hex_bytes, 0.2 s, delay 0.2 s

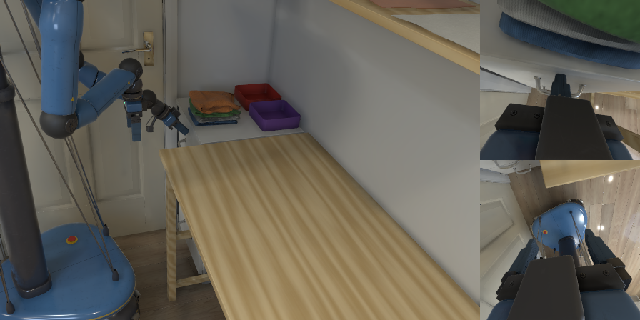R -312 787 1430, 0 100 0, 35 0 -94, 94. L -164 946 1744, 65 72 24, 35 0 -94, 0. Base. Camera 1665, 4 52 85, 100 -7 0

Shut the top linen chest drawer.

80080080080080080000F808801807800800800FFF800800800
